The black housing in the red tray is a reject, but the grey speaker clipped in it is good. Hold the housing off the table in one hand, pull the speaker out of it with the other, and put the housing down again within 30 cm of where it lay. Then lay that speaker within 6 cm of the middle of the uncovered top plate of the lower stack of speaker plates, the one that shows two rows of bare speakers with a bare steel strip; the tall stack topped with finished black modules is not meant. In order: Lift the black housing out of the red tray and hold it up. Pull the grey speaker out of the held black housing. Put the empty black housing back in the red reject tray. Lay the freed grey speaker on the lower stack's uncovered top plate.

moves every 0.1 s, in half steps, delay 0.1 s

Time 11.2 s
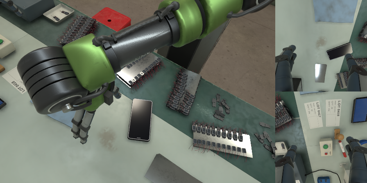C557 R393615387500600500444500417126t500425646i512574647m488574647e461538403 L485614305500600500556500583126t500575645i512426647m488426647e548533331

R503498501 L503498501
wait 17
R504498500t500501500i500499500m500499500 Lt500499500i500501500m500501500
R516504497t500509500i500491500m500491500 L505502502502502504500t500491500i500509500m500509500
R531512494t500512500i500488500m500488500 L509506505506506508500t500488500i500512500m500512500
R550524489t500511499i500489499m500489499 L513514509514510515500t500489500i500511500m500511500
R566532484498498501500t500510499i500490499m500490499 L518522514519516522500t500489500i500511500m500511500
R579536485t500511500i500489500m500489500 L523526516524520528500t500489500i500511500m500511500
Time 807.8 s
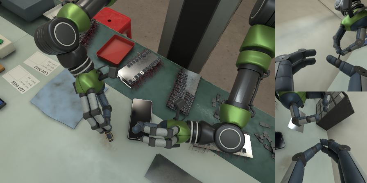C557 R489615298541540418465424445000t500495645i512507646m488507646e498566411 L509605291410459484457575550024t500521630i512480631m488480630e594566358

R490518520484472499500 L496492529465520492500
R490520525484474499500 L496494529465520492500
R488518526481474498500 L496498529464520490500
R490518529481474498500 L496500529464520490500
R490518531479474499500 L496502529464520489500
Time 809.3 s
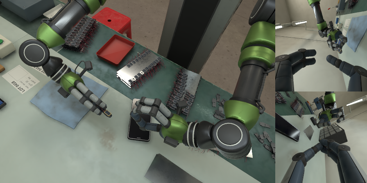C557 R483625316578506438483406470000t500496645i512506646m488505646e487564402 L506609307409490539489599500024t500521630i512480631m488480630e594566358

R492510535479486499500 L498514514478514486500
R493510532479488499500 L499514512479512488500
R494508529482488500500 L497512512480512490500
R496508529482490500500 L497512512482510491500
R494506525485492501500 L496510511485508492500
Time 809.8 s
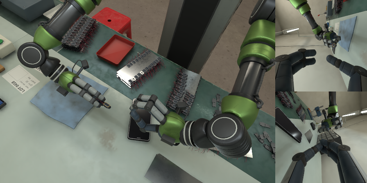C557 R482627323583497444484403481000t500496645i512506646m488505646e483563400 L505612310412504547497599487024t500521630i512480631m488480630e594566358

R495506522485494501500 L494508512487508491500
R496504520487494500500 L494506512489506492500
R499504516 L493504512490506494500
R499502512493496499500 L492504511
R500502509 L492502511495502498500
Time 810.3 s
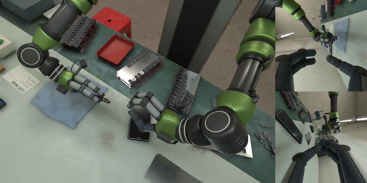C557 R481628326585492448484402489000t500496645i512506646m488505646e481562399 L504614312414512550501598479024t500521630i512480631m488480630e594566358

hold
R502500504498500501500 L497500504
R501498502 L499500503
hold
hold
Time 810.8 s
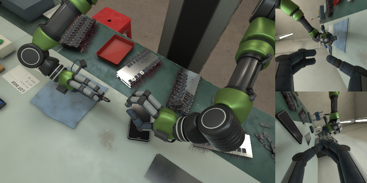C557 R481628327585491448484402490000t500496645i512506646m488505646e480562399 L503614312415513550501598478024t500521630i512480631m488480630e594566359

hold
Lt500502502i500498502m500498502
Lt500514511i500487511m500487511
Lt500534517i500467517m500467517
Lt500545513i500459513m500459513
Lt500537505i500465505m500465505
Li500480500m500480500
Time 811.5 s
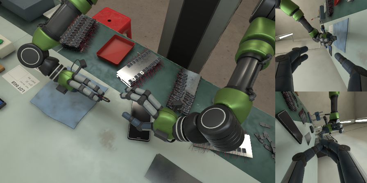C557 R480628327585491448484402490000t500496645i512506646m488505646e480562399 L503614312415513550501598478100t500561647i512444648m488444648e594566359

Lt500509498i500487498m500487498
Lm500493499
hold
L501500502t500492500i500509500m500509500
L499504503496500502500t500488500i500512500m500512500
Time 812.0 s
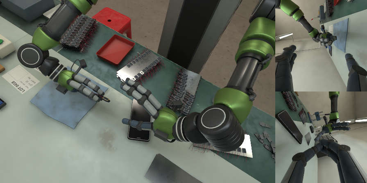C557 R480628327585491448484402490000t500496645i512506646m488505646e480562399 L503614312415513550501598478126t500575646i512427647m488426647e594566359

L498508505493500503500t500489500i500511500m500511500
L497512508491498504500t500490499i500510499m500510499
L495514509490498507500t500489500i500511500m500511500
L495514509490498507500t500489500i500511500m500511500
L494514507490498507500t500488500i500512500m500512500
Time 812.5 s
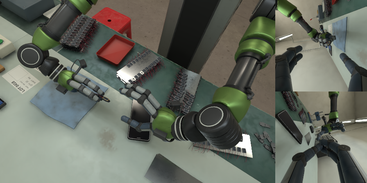C557 R480628327585491448484402490000t500496645i512506646m488505646e480562399 L502616313414513549499596474093t500556646i512446647m488446647e595566360

L494514507490498507500t500489500i500511500m500511500
L494514507490498507500t500489500i500511500m500511500
L495514509490498507500t500489500i500512500m500512500
L495514509490498507500t500488500i500512500m500512500
L495514509490496507500t500488500i500512500m500512500
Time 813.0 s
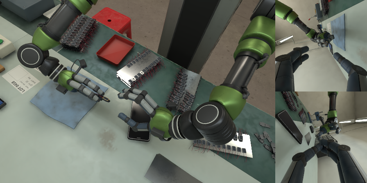C557 R480628327585491448484402490000t500496645i512506646m488505646e480562399 L501619314413512548495594467058t500538646i512464647m488463647e596566361

L496514506489496505500t500488500i500512500m500512500
L496514506489496505500t500491500i500508500m500508500
L494514507489498505500t500491497i500507498m500507498
L495514509490498507500t500497500i500503500m500503500
L495514509490498507500t500493498i500506499m500506499
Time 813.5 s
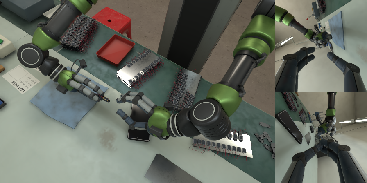C557 R481628327585491448484402490000t500496645i512506646m488505646e480562399 L500622316412512545492591460028t500522644i512478646m488477646e597566362

L496516506488498508500t500483494i500513496m500513496
L494516507490498507500t500497499i500503499m500503499
L494516507490498507500t500505503i500497502m500497502
L494514510490498507500
L492512511490498507500t500505502
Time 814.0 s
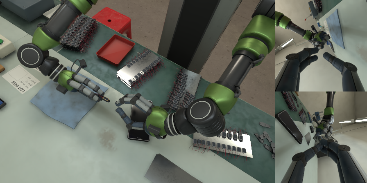C557 R480628327585491448484402490000t500496645i512506646m488505646e480562399 L498625317410511543488588454019t500518644i512482646m488482646e598566362

L486510513491498504500i500499500m500499500
L483506515
L479502517
L476500516
L476498516
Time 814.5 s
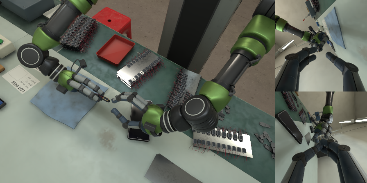C557 R480628327585491448484402490000t500496645i512506646m488505646e480562399 L495627319410511542487586450024t500521645i512480647m488480647e598566362

L476498516
L482498513
hold
L495498504
hold
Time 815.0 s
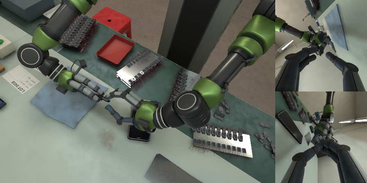C557 R480628327585491448484402490000t500496645i512506646m488505646e480562399 L491627321410511542487586450024t500521645i512480647m488480647e598566361

hold
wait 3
L497498504499500503500t500495500i500505500m500505500
L494498505495500504500
L491500509494502505500t500498500i500501500m500502500
L489500510494502505500t500493497i500506498m500506498
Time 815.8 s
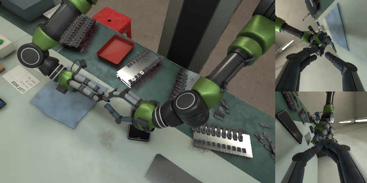C557 R480628327585491448484402490000t500496645i512506646m488505646e480562399 L490627322410510542486585449016t500517645i512484647m488484647e598566361

L489500510494502507500t500499500i500501500m500501500
L488498508t500493498i500505499m500505499
L492498506495500504500t500489496i500509497m500509497
Lt500502501i500499501m500499501
L499500503498500501500
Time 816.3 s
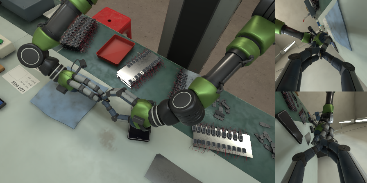C557 R480628327585491448484402490000t500496645i512506646m488505646e480562399 L488627323410508543482582446001t500508643i512491645m488490645e597566360

Lt500508503i500494502m500494502
Lt500503501m500498500
L501498502i500495501m500499500
Li500495502
Li500495502
Lt500496500i500500502m500504500
Lt500495500i500503501m500505500
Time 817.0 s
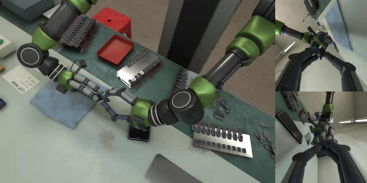C557 R480628327585491448484402490000t500496645i512506646m488505646e480562399 L488627323410508543482582446012t500516645i512488646m488485647e597566360

Lt500495500i500504501m500505500
Lt500495500i500505500m500505500
Lt500495500i500505500m500505500
Lt500497500i500501500m500501500
Lt500497498i500502498m500502498
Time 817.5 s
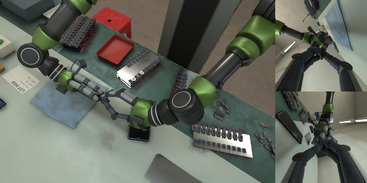C557 R480628327585491448484402490000t500496645i512506646m488505646e480562399 L488627323410508543482582446000t500509646i512493647m488491647e597566360

Lt500494496i500505497m500505497
hold
hold
Lt500494498i500504499
hold
hold
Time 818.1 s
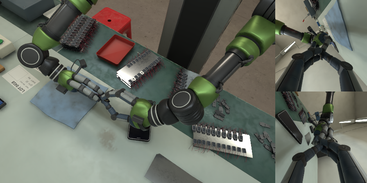C557 R480628327585491448484402490000t500496645i512506646m488505646e480562399 L488627323410508543482582446000t500509645i512494646m488492646e597566360

hold
Rt500503499i500494497m500497499
Rt500501500i500498499m500499500
Rt500499500i500501500m500501500
Rt500498500i500502500m500502500
Rt500496500i500503500m500503500
Rt500495500i500504500m500505500
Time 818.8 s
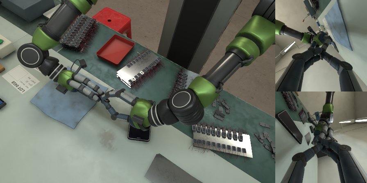C557 R480628327585491448484402490000t500495645i512509646m488506646e480562399 L488627323410508543482582446000t500509645i512494646m488492646e597566360

Rt500483501i500513500m500513500
Rt500481501i500514500m500515500
Ri500508501m500513501
Rt500497501i500500501m500504501
Rt500502500i500498500m500499500
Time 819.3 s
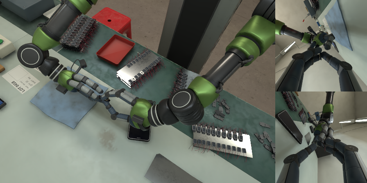C557 R480628327585491448484402490028t500477645i512522647m488521646e480562399 L488627323410508543482582446000t500508645i512493646m488492646e597566360

Rt500503500m500497500
hold
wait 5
R495500504
R491500509
R484500512 Li500505498m500504499
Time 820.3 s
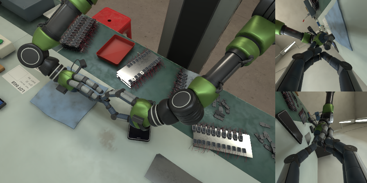C557 R480628327585491448484402490022t500480645i512519646m488519646e480562399 L488627323410508543482582446000t500508645i512493646m488492646e597566360

R480500514
R480500514
R484502512
R489500510
hold
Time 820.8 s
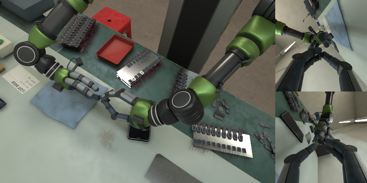C557 R476628329585491448484402490022t500480645i512519646m488519646e477561399 L487627323410508543482582446000t500508645i512494646m488492646e597566360

hold
hold
hold
R495500504t500493500i500507500m500507500
R487500510
R475502516
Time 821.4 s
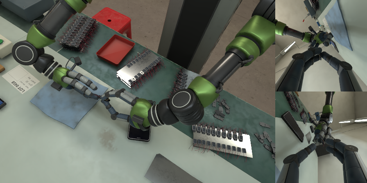C557 R475629330585491448484402490032t500475645i512524646m488523646e477560398 L488627323410508543482582446000t500508645i512494646m488492646e597566360

R468502522t500498500
R466502523 L502500499502500499500
R470500521
R480492514 L501502497506500499500
R490484507503500501500 L502504495508500498500
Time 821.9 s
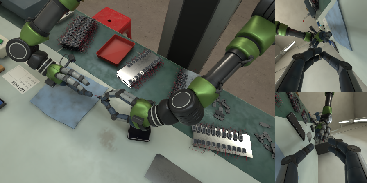C557 R469629334585491448484402490036t500473645i512526646m488526646e472559398 L487627323410508543482583447000t500508645i512494646m488492646e597566360

R501482502507500501500 L501504493513500498500
R506484499510502502500 L502506490514500498500
R511490495512502503500 L501506488517500499500
R510496493516504506500 L502506486519500498500
R514502491519506507500 L501506484521498497500
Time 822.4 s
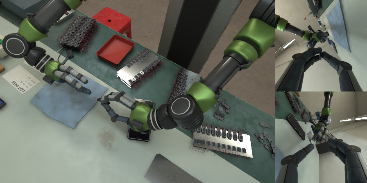C557 R469627333585496447486402484036t500473645i512526646m488526646e477561401 L487628321410505543483588456000t500508645i512494646m488492646e594566357

R513508490521506508500 L501504484521498497500
R515514490524508509500 L500504482522498496500
R515516489527510509500 L503504483522500496500
R515520490528512511500 L503502483522500496500
R515524489528514513500 L503500483521500497500
